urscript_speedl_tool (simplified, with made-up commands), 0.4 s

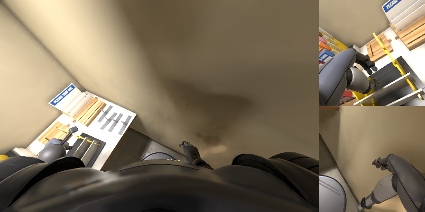R 140 686 60, -11 99 -6, -9 5 99, 96, tips 15 -12 123, 21 106 124, 4 106 125, -13 107 122, -28 104 102. L -488 597 96, -9 99 4, 92 10 -37, 14, tips 15 -32 124, 23 -61 125, 6 -61 125, -10 -41 62, -22 -40 56. Base. Camera 1585, 0 87 50, 100 0 0

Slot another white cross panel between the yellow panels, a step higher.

right: speedl(in_tool([0.000, 0.000, 0.000, 0.00, 0.00, 0.00]), a=5)
right: rq_move(0)
right: set_thumb([0.000, 0.000, 0.000])
right: set_index([0.000, 0.000, 0.000])
right: set_middle([0.000, 0.000, 0.000])
right: set_ring([0.000, 0.000, 0.000])
right: set_little([0.000, 0.000, 0.000])
left: speedl(in_tool([0.129, -0.135, -0.122, 0.00, 0.01, 0.03]), a=5)
left: rq_move(216)
left: set_thumb([0.000, 0.000, 0.000])
left: set_index([0.000, 0.000, 0.000])
left: set_middle([0.000, 0.000, 0.000])
left: set_ring([0.000, 0.001, 0.007])
left: set_little([0.002, 0.000, 0.003])
set_base([0.000, 0.000, 0.000])
